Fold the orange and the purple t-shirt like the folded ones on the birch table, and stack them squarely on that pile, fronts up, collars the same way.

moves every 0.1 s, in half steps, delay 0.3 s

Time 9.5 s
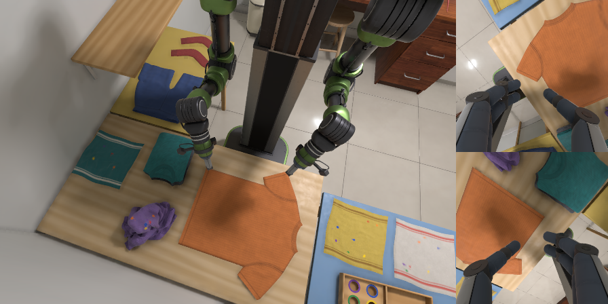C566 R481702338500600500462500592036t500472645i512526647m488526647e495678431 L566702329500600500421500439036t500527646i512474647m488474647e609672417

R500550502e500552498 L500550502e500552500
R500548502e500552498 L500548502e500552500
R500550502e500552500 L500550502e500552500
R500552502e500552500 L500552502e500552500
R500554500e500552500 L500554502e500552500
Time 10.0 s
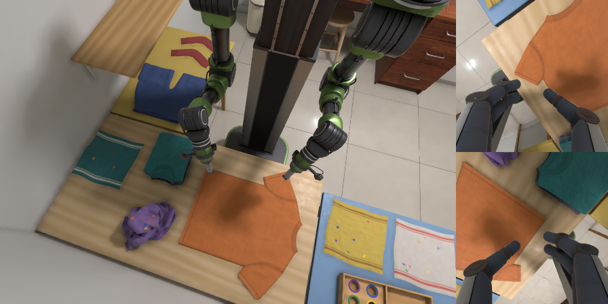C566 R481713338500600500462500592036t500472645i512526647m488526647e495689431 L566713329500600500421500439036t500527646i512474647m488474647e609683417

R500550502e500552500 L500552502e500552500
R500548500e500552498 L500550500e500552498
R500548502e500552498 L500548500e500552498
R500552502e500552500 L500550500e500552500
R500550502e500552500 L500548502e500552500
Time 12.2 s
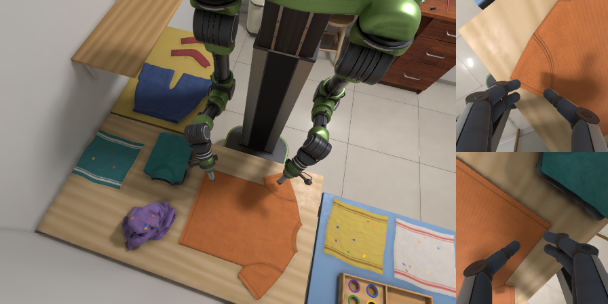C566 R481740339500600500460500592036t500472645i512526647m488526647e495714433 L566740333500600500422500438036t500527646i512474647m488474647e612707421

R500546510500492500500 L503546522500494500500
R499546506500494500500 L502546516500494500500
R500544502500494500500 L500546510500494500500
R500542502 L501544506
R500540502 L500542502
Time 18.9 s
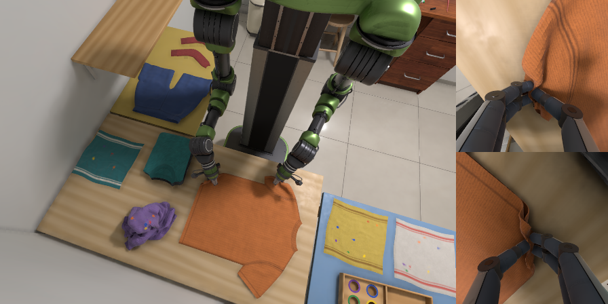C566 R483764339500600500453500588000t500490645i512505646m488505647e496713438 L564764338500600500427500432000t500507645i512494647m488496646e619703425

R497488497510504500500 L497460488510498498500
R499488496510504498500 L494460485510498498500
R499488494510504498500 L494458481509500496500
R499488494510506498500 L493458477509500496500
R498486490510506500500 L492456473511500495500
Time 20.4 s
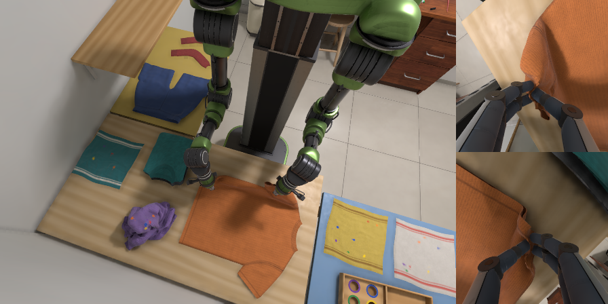C566 R481758334505597523463480591000t500490645i512505646m488505647e492716420 L559741322508597522430521432000t500507645i512494647m488496646e601715394

R494494481514506497500 L480490439511498495500
R494494481514506497500 L479496437511498495500
R494496481514506499500 L482502439511498495500
R494496481512506499500 L482506439511498495500
R494498483512506499500 L483510442511498495500
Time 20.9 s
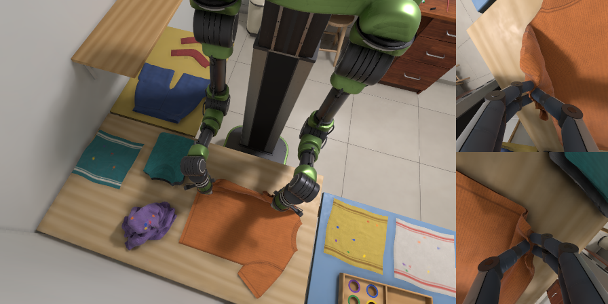C566 R480756330507595532466472590000t500490645i512505646m488505647e489715410 L555737309510594531431530434000t500507645i512494647m488496646e593715375

R494500485512506499500 L483514444511498495500
R494502485512506499500 L484520448512498497500
R495504487512506499500 L485524452512498497500
R495504487512506497500 L488528456510500498500
R495506489512506497500 L489530460509500496500
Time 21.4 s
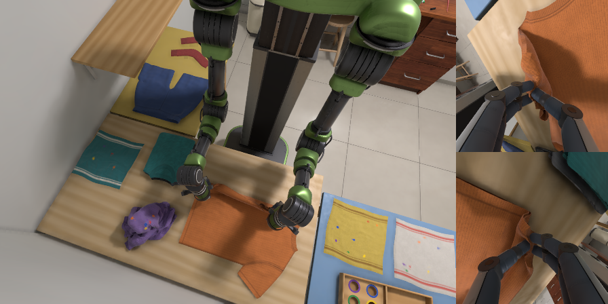C566 R478755326510591541470464588000t500490645i512505646m488505647e487714402 L551738296514591540433538436000t500507645i512494647m488496646e586712360

R495506489512506497500 L490532465509498496500t500478488
R498508490510504500500 L491534469509498496500
R498508492510504500500 L492536473509498496500
R499508494510504500500 L493538477509498496500
R497508495510506498500 L494536483508498498500
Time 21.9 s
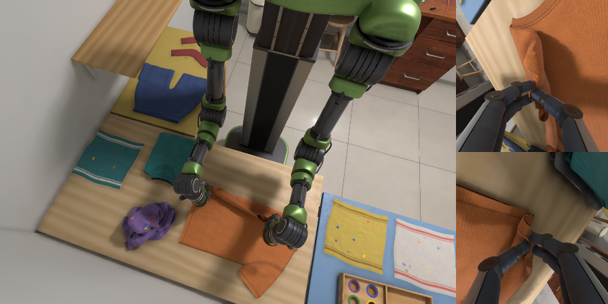C566 R477757323513586548473456586000t500490645i512505646m488505647e485713395 L548744287516586548435546439000t500507645i512494647m488496646e582708349

R497508497510506498500 L496536484508498498500
R500508498508504498500 L497536488508500498500
R500508498508504500500 L498534492507500496500
R500508498508504500500 L499532496505500497500
R500508500508504500500 L500528498505498497500
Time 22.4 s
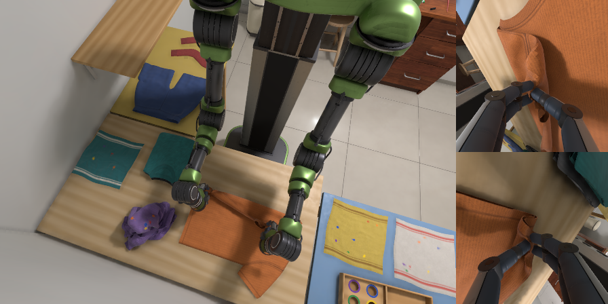C566 R477759322516582554475450583000t500490645i512505646m488505647e484711390 L547752282517582554437552442000t500507645i512494647m488496646e580704342

L500520500
L500510502502500500500
hold
hold
hold
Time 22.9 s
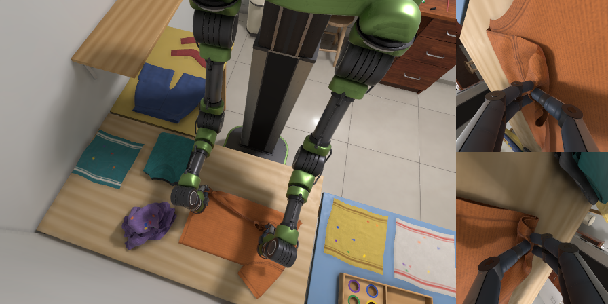C566 R477760321518579559477445580000t500490645i512505646m488505647e483710387 L546759280519579559439556444000t500507645i512494647m488496646e578702338

hold
R501500504 L503500503
R502500508 L504500507
R503500512 L505502511
R506500515 L504502516
R506500517 L504502516
R506502517 L504502518
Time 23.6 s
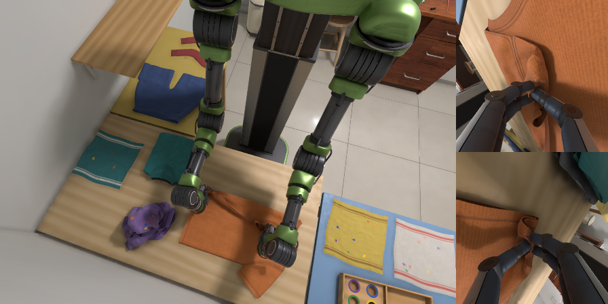C566 R477761322518579559478445580000t500490645i512505646m488505647e484711387 L547760281519579559439556444000t500507645i512494647m488496646e579702339

R504502516 L506502515
R504502516 L506502515
R503500514 L505502513
R505500513 L503502514
hold
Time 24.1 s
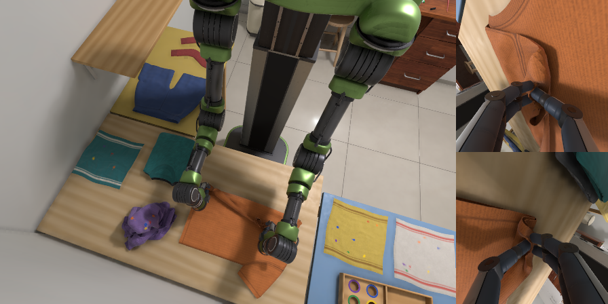C566 R478761325518579559478445580000t500490645i512505646m488505647e484712390 L547760284519579559439556444000t500507645i512494647m488496646e580704341

L501500506
hold
hold
hold
hold
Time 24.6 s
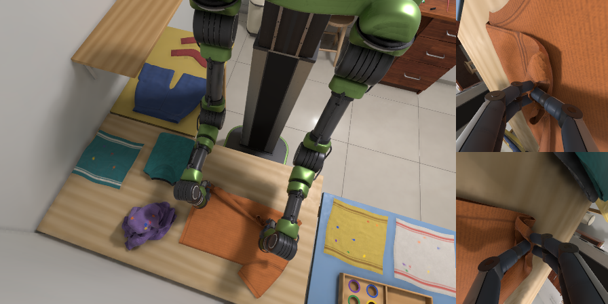C566 R478761327518579559478445580000t500490645i512505646m488505647e485712392 L548761286519579559439556444000t500507645i512494647m488496646e580705343

R500498502
L501498504
hold
R500498502
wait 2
R500498500498500500500t500518490i500486493m500485492 L502498500498500500500t500482489i500515492m500513493
R500498498496500501500t500504496i500500497m500499497 L501498498497500503500t500497496i500501497m500499498
R500498498492500502500t500488500i500516500m500515499 L500496498493500504500t500514500i500485500m500489500
R499498496492500502500t500482501i500518500m500521500 L500496498493500504500t500520501i500479500m500482501
R499496496492500502500t500481502i500521501m500521501 L499496496492498502500t500522502i500479501m500477501
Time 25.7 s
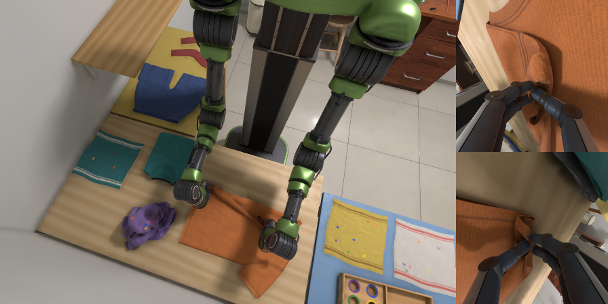C566 R478761326518579559478445581000t500490645i512505646m488505647e485712392 L548761286519579558439556444000t500507645i512494647m488496646e580705344

R497496495492500502500t500490501i500512501m500511501 L499498494492498502500t500512501i500489500m500485501
R496498493490500502500 L498498490490500502500i500496500
R496498491490500502500i500501500 L498498490490500502500m500498500
R498498490490500502500 L495498489490500502500t500504500
R498496490490500502500 L495498489491500504500
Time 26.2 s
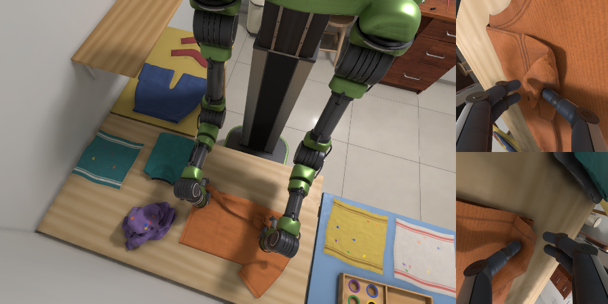C566 R478761325517582554478450584036t500473645i512526647m488526647e485712393 L548760285517582554438551441035t500526645i512474646m488474646e581706345

R497496488490500502500 L495498489491500504500
R497496486491500504500 L497496488491500504500
R497496486489500505500 L497496486488500503500t500502501
R496496484487500505500 L496496482486500503500t500501501
R494496485484500504500 L494496481485500506500
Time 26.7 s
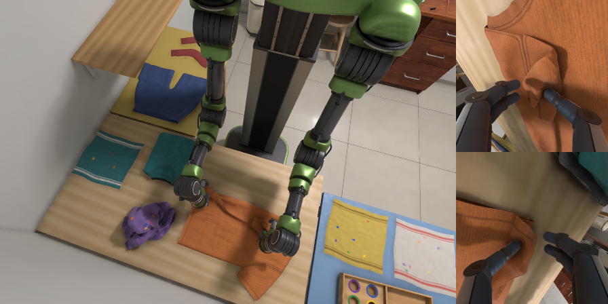C566 R477760322515586548479455587037t500472645i512526646m488527647e485713395 L547760282515586548436546438038t500529645i512473646m488473646e581706346

R494496483482500504500 L493496477481500506500
R494496481481500505500 L492496475481500506500t500499500
R495496479481500506500 L492496473481500506500t500498500
R493496477481500506500 L491494471481500506500
R492496475479500507500 L491496469481500506500
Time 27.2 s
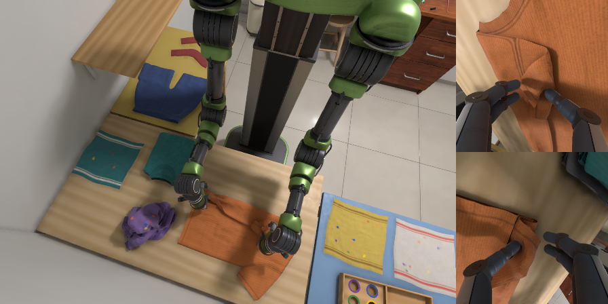C566 R476760318512591539480464591037t500472645i512526646m488527647e486713396 L546760277512592539435536433039t500530646i512473646m488473646e582707348

R492496475479500507500 L490496467479500505500
R492496475481500506500 L490496467481498505500
R494494473481500506500 L491494469481498505500
R492492473482500504500 L491492471483500506500
R492490473484500504500 L493490471485500506500
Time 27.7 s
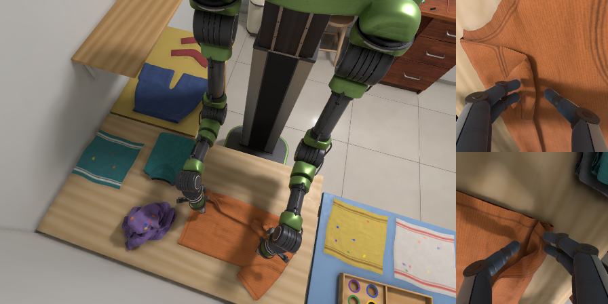C566 R474759313508597525482477596037t500472645i512526646m488527647e486714399 L543759270508597525434524429038t500528646i512473646m488473646e582708349

R492486473488500503500 L493486471489500505500
R493482471490500502500 L495480470490500502500
R493476471492500502500 L496476472492500502500
R493470471493500504500 L496470472492500502500
R491464471493500504500 L496464472492500502500
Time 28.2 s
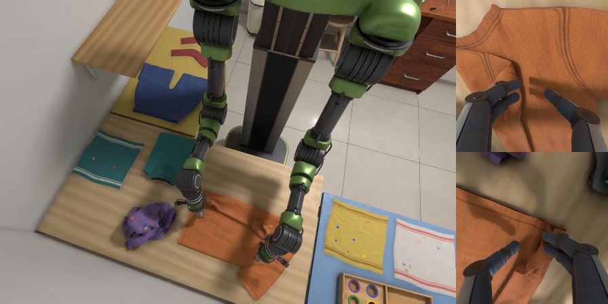C566 R472758306505599514482487598037t500472645i512526646m488527647e487714399 L542758263504599515434514426038t500528646i512473646m488473646e582708349

R491462471493500504500 L498460474492500502500
R491458471492500502500 L498458476492500502500
R491456471492500502500 L498456476493500504500
R493454471492500502500 L498454476493500504500
R493454471 L501454477492500502500
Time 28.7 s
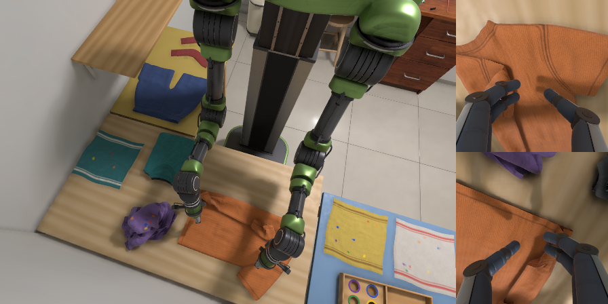C566 R470751300503600509483492598037t500472645i512526646m488527647e486713395 L541751257503600509433509426038t500528646i512473646m488473646e581706345

R493452471494500501500 L501454477492500502500
R494452473494500501500 L501454479494500501500
R494452473492500502500 L499452480494500501500
R494454475 L500454482494500501500
R495458477494500501500 L500458484494500501500
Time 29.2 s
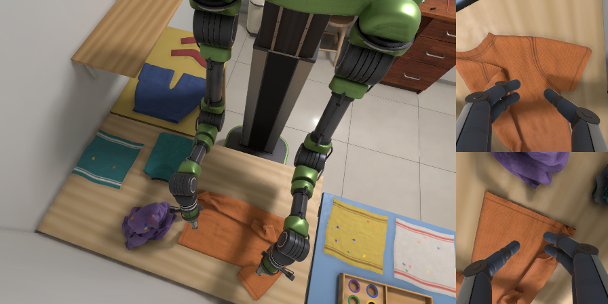C566 R469742293502600504483496598037t500472645i512526646m488527647e484711389 L540742251501600504433503426038t500528646i512473646m488473646e581704342

R494470485 L501470487
hold
hold
hold
R504502509 L503502512
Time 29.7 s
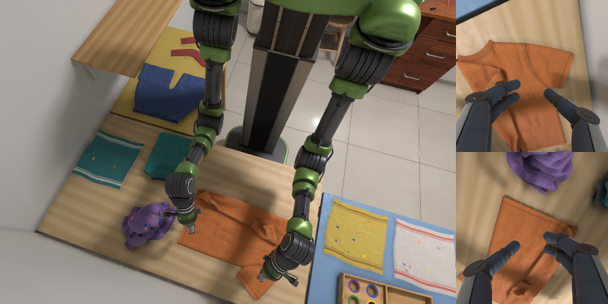C566 R467733288501600500483500598037t500472645i512526646m488527647e483709384 L540733247500600500433500425038t500528646i512473646m488473646e580702339

R508504517 L505504523
R511510528 L511508537
R513510536 L513508546
R514516544500500502500 L515512554
R517516547 L516514560
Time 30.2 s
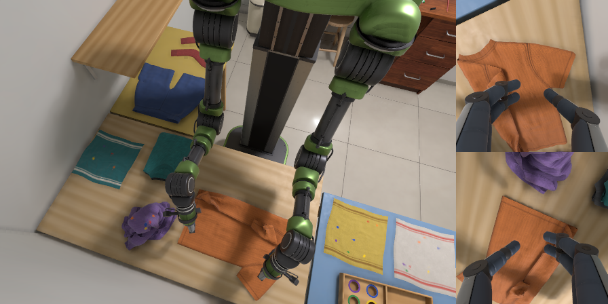C566 R468734289501600500483500598037t500472645i512526646m488527647e483709384 L541734249500600500433500425038t500528646i512473646m488473646e580703340

R518520551 L517518566
R519520553 L518520570
R519520555 L519520572
R521520557 L519518572
R521520555 L519516572
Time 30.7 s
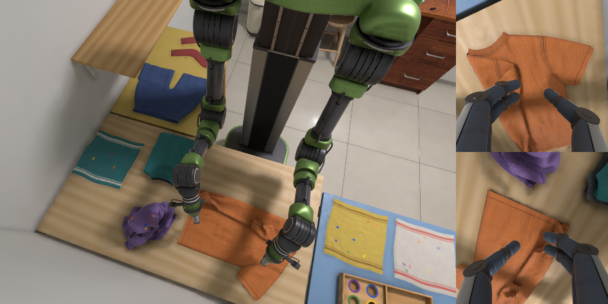C566 R471737298500600500483500598037t500472645i512526646m488527647e485712393 L544737261500600500433500425038t500528646i512473646m488473646e584708350

R519520553 L518516568
R517518547 L516516562
R514518544 L515514554
R513514536 L510512545
R509510529 L508508535
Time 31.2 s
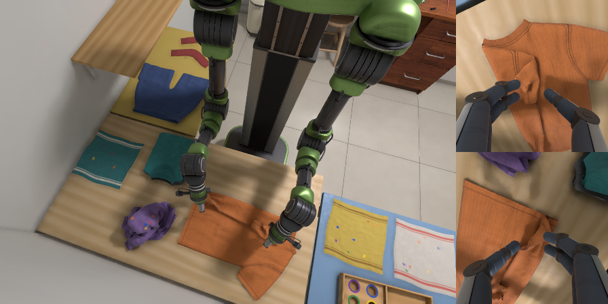C566 R475742309500600500483500598037t500472645i512526646m488527647e488715405 L548741275500600500433500425038t500528646i512473646m488473646e588713364

R506506517 L505506523
hold
hold
hold
hold
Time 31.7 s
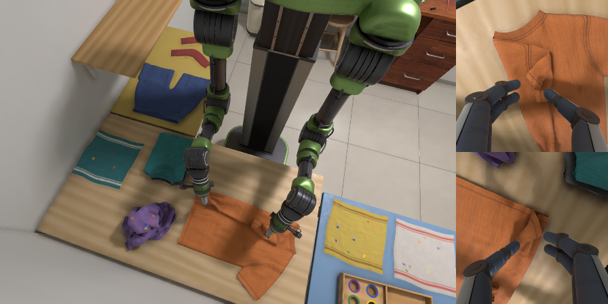C566 R477744316500600500483500598037t500472645i512526646m488527647e490716413 L550743283500600500433500425038t500528646i512473646m488473646e592715372

R501502504 L498502500
R504506507 L498508500
R506512509498502500500 L496514501
R509518510 L494520501500502500500
R509522510 L492526502
R511526512500502500500 L492530500
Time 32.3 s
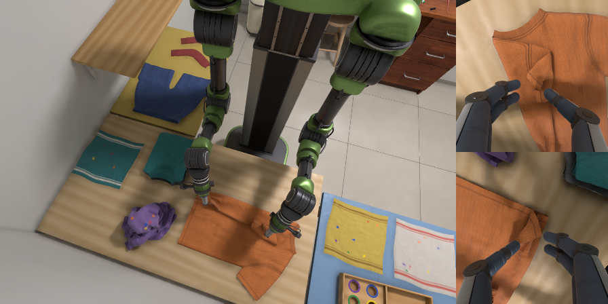C566 R478745316500600500483500598037t500472645i512526646m488527647e490716414 L550744283500600500433500425038t500528646i512473646m488473646e592715373

R509530512500504500500 L494534499
R509532510 L494536499
R506532507 L496536501
R503534503500502500500 L496538501
R500534502 L499536502
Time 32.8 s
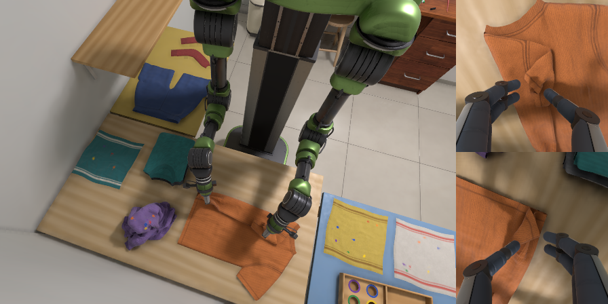C566 R479751318500600500485500599037t500472645i512526646m488527647e491716418 L548750283500600500433500426038t500528646i512473646m488473646e592715374

R500532502 L500534502
R500528502 L500530502
R500526502 L502528501
R500520502 L500522502
R500516502 L500516502
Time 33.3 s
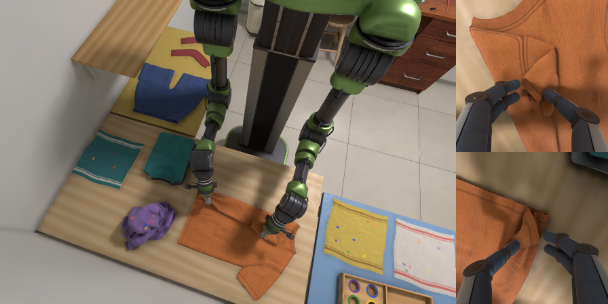C566 R480758319500600500486500599037t500472645i512526646m488527647e491716420 L547758283500600500433500426038t500528646i512473646m488473646e592715375

L500508502
hold
hold
hold
Rt500504500i500496500m500496500 Lt500495499i500504500m500504500
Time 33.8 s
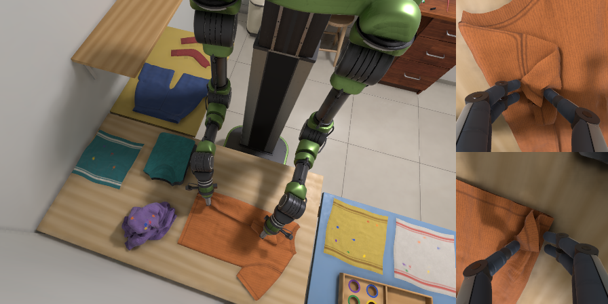C566 R480762319500600500486500599037t500472645i512526646m488527647e492716421 L547762283500600500433500426038t500528646i512473646m488473646e593715375

Rt500505500i500495500m500495500 Lt500494499i500505500m500505500
Rm500495500 Lt500494500
Rt500505500i500495500m500495500 Lt500495500i500505500m500505500
Rt500505500i500495500m500495500 Lt500496500i500505500m500505500
Rt500505500m500495500 Lt500495500i500505500m500505500
Rt500505500i500495500m500495500 Lt500495500i500505500m500505500
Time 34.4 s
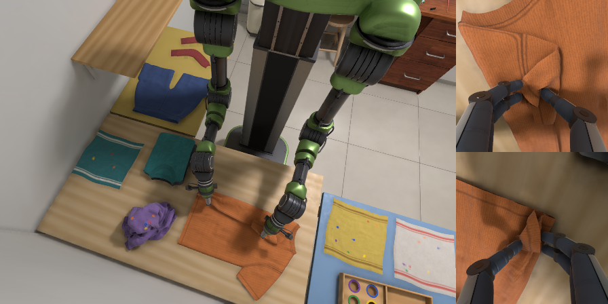C566 R480762319500600500486500599028t500477645i512522646m488522647e492716421 L547762283500600500433500426027t500522645i512478646m488478646e593715375

Rt500505500i500495500m500495500 Lt500495500i500505500m500505500
Rt500505500i500495500m500495500 Lt500495500i500505500m500505500
Rt500505500i500495500m500495500 Lt500495500i500505500m500505500
Rt500505500i500495500m500495500 Lt500495500i500505500m500505500
Rt500505500i500495500m500494500 Lt500495500i500505500m500505500
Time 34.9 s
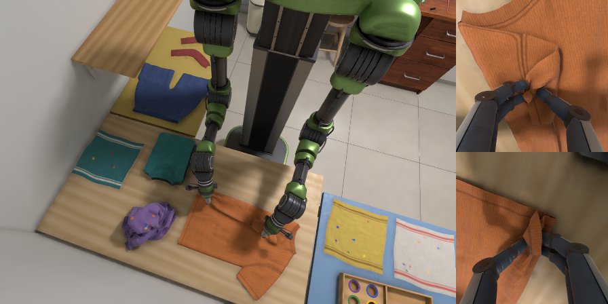C566 R480762319500600500486500599014t500484645i512515647m488515647e492716421 L547762283500600500433500426013t500515645i512485647m488485647e593715375

Rt500505500i500495500m500494500 Lt500495500i500505500m500505500
Rt500505500i500495500m500494500 Lt500495500i500505500m500505500
Rt500506500i500494500m500494500 Lt500495500i500505500m500505500
Rt500507499i500493499m500493499 Lt500494500i500506500m500506500
Rt500502499i500492499 Lt500493499i500507499m500506499
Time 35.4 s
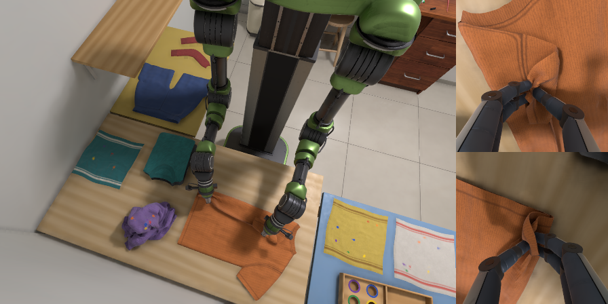C566 R480762319500600500486500599001t500490646i512509647m488508647e492716421 L547762283500600500433500426000t500509646i512491647m488491647e593715375

Rt500508496i500494497m500493497 Lt500496498i500504498m500503498
Rt500517492i500487494m500487494 Lt500487493i500511495m500511495
Rt500525487i500482491m500482491 Lt500479489i500517492m500517492
Rt500527485i500480490m500480489 Lt500474485i500521489m500521490
hold
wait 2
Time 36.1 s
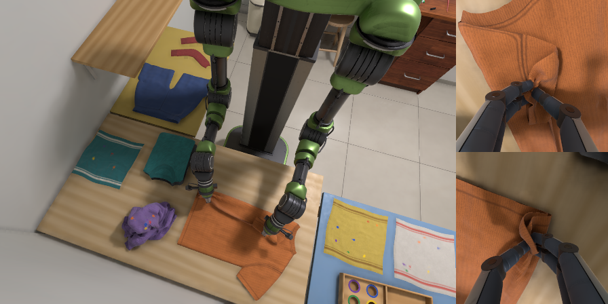C566 R480762319500600500486500599000t500492646i512506647m488504648e492716421 L547762283500600500433500426000t500506646i512494648m488495647e593715375

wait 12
R499496502 L500490502
R497492505 L500482502
R496486507 L501470504
R494484510 L504460507
R493480512 L505454513
R493480516 L508450517
R494480518 L509448522
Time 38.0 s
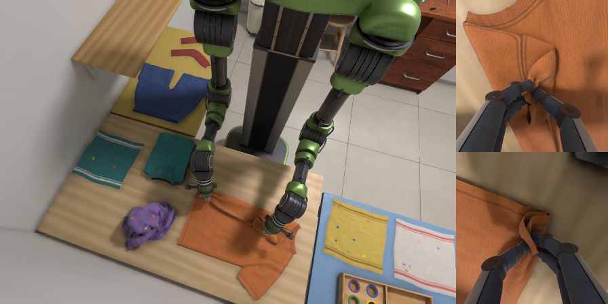C566 R479761319500600500486500599000t500492646i512506647m488504647e492716421 L548759283500600500433500426000t500506646i512494648m488495647e593715375

R494480520 L510446526
R495484522 L512446532
R497486523 L513448536
R498490525 L516454541
R501492529 L517456547
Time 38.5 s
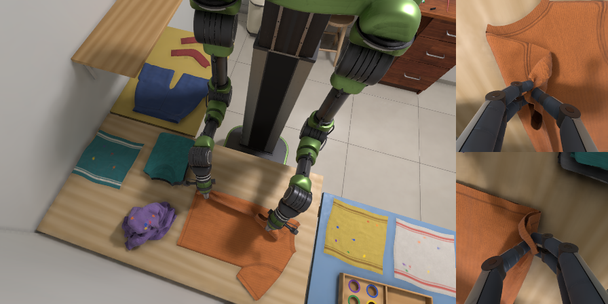C566 R478757322500600500486500599000t500492646i512506647m488504647e492715423 L549749287500600500433500426000t500506646i512494648m488495647e593715377

R503496532 L519460555
R503496532 L519464563
R506498534 L520468567
R506498534 L520472569502498500500
R508498533 L520476567
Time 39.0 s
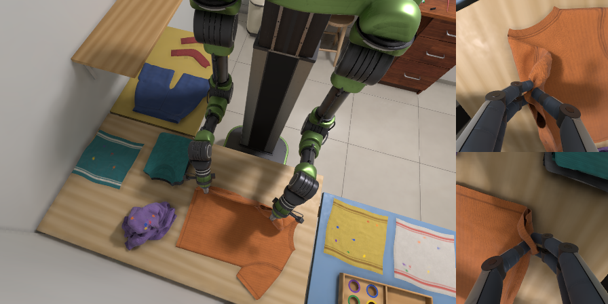C566 R478755328500600500486500599000t500492646i512506647m488504647e493715428 L553739297500600500433500426000t500506646i512494648m488495647e596716383

R507498529 L519480563
R508498525 L517484556500500500500
R506500519 L514488544
R503500514 L509494529
hold
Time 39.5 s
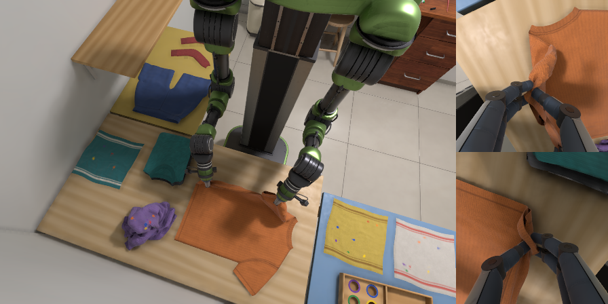C566 R479755334500600500486500599000t500492646i512506647m488504647e495714434 L557734311500600500433500425000t500506646i512494648m488495647e601715393

hold
hold
hold
hold
R500498502
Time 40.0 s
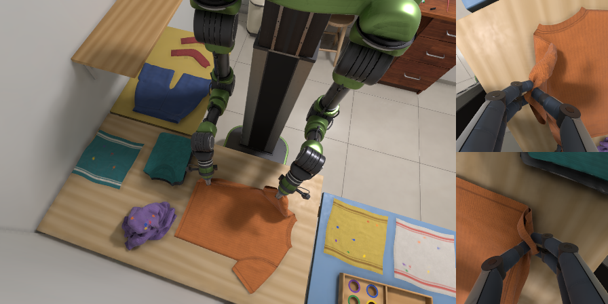C566 R480755336500600500486500599000t500492646i512506647m488504647e495713437 L558733315500600500433500426000t500506646i512494648m488495647e603714398

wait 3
R499498504 L497498507
R498494509 L493498514500502500500
R497492513 L489500523
R496490517 L486502528500502500500
R496492519 L485504534500502500500
R495492522 L486504538500504500500
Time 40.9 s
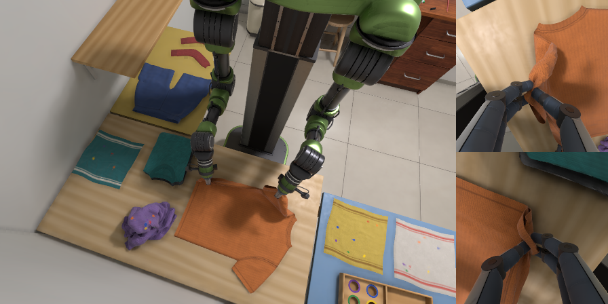C566 R479754337500600500486500599000t500492646i512506647m488504647e495713437 L557733316500600500433500426000t500506646i512494648m488495647e603714399

R497494523 L489506542
R498494525 L494508545500504500500
R500498527 L497514548500506502500
R502500526 L502520551500506502500
R504504528502502500500 L506528552500506500500
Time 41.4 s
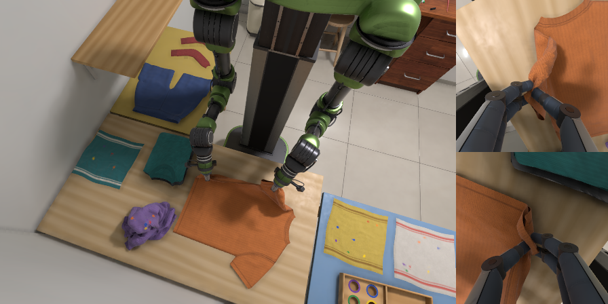C566 R479753341500600500486500599000t500492646i512506647m488504647e497713440 L554734324500600500431500427000t500506646i512494648m488495647e608713402

R504506526 L508534552
R503510524 L511538549500504500500
R503510520 L512538544500504502500
R504510516 L513534536500504502500
R505508513 L511528528500504500500
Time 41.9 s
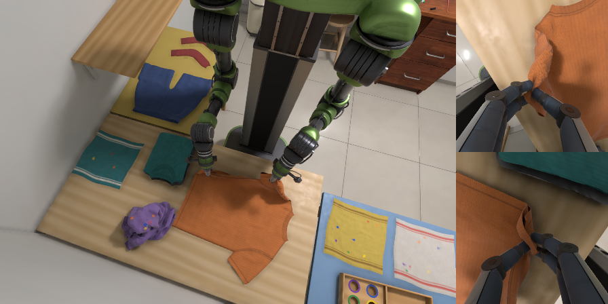C566 R479753347500600500487500599000t500492646i512506647m488504647e499711445 L555739334500600500429500430000t500506646i512494648m488495647e616710411

L506518519
R501502504 L502510510500502500500
hold
L500500500
hold
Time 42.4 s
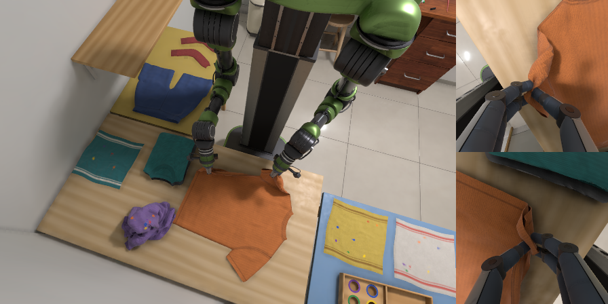C566 R480755349500600500487500599000t500492646i512506647m488504647e500710449 L557745341500600500427500432000t500506646i512494648m488495647e624705417

hold
R500500502
R501502504498498500500 L500502502
R501504506494498501500 L501504504
R502508510493500504500 L499508506500502500500
R503510514491500504500 L500510508
R504512516489500505500 L502514510
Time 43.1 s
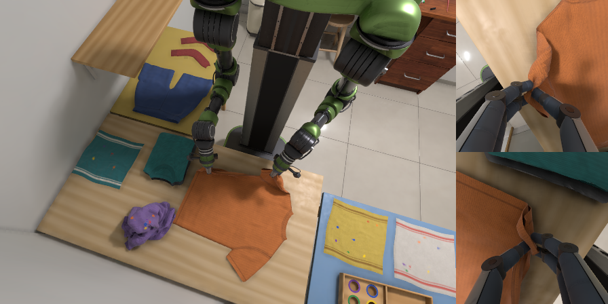C566 R480755350500600500486500599000t500492646i512506647m488504647e500709449 L557746341500600500427500432000t500506646i512494648m488495647e624705418

R504514516489500505500 L502514510500504498500
R504516516489500505500 L502516510
R504516516489500505500 L502514508498504500500
R504514516489500505500 L504516507
R504512516489500505500 L504514507500504500500
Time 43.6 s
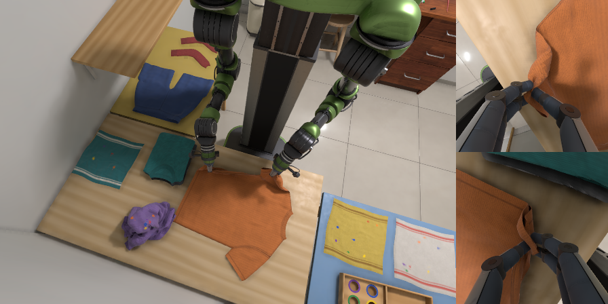C566 R480757352497600493486506599000t500492646i512506647m488504647e501707456 L557748342500600500426500433000t500506646i512494648m488495647e626704419

R503510514491498504500i500481490 L501512506
R502508510492498502500 L501508504
R501506506
L500502502
hold
